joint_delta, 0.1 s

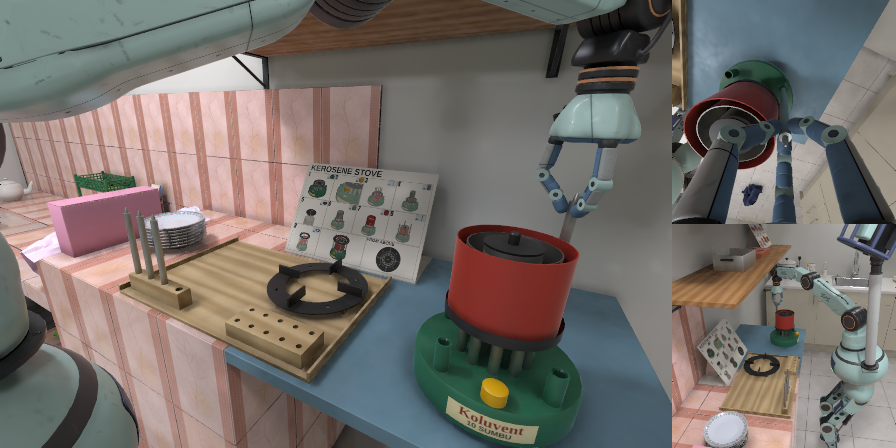R joints 42 56 35 5 83 58, 502 -455 291, 0 0 -100, -18 -98 0, 9, tips 0 -11 146, 11 7 146, -11 7 146. Torso joints 288. Base. Camera -50 -365 406, 83 45 -32, 48 -88 1

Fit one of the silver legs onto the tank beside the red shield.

R500498508500493500491t500508496i486494492m513495493 B500500500
